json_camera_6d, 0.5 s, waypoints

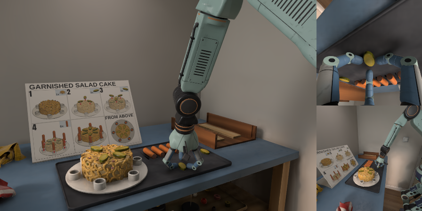R 81 201 786, 0 86 50, -86 -26 45, 34, tips 0 -25 132, 22 13 132, -21 13 132. Base. Camera 352, 1 -98 -19
{"arm": {"position": [0.081, 0.201, 0.786], "rotation": [-0.516, 0.432, -0.740, -0.856, -0.258, 0.447], "gripper": 0.034, "thumb": [0.000, -0.025, 0.132], "index": [0.022, 0.013, 0.132], "middle": [-0.021, 0.013, 0.132]}, "base": [0.000, 0.000, 0.000]}

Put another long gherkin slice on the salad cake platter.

{"arm": {"position": [0.081, 0.203, 0.787], "rotation": [-0.519, 0.436, -0.735, -0.855, -0.268, 0.445], "gripper": 0.025, "thumb": [0.000, -0.020, 0.133], "index": [0.018, 0.011, 0.133], "middle": [-0.017, 0.009, 0.132]}, "base": [-0.001, 0.000, 0.000]}
